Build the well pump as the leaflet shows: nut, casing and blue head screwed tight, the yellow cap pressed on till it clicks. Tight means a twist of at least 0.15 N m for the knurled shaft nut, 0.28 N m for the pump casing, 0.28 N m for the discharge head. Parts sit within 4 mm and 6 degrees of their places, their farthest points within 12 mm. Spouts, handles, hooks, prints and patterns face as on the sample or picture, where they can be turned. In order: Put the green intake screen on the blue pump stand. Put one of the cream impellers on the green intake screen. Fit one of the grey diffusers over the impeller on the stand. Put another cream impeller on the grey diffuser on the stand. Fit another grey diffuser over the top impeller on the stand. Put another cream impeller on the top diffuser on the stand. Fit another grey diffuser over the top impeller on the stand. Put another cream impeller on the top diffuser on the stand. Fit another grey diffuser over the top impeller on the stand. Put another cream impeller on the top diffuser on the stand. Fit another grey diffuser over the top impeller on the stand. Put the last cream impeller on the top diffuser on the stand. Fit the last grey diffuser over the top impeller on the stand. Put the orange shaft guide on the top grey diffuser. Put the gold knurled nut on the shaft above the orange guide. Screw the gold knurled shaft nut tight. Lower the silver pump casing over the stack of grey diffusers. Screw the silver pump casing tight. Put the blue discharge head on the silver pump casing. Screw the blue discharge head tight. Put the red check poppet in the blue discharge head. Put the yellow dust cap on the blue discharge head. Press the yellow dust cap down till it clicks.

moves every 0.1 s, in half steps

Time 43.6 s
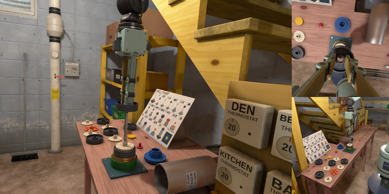C508 R482528418500600499541500409029e408374356

R500580500
R500596500
R500596500
R500594500
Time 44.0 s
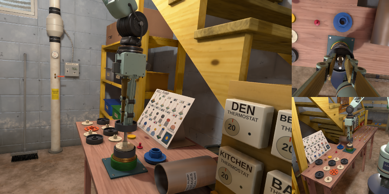C508 R482545418499600499541499409029e419378365

R499586498
R500570500
R500550500
R497536499
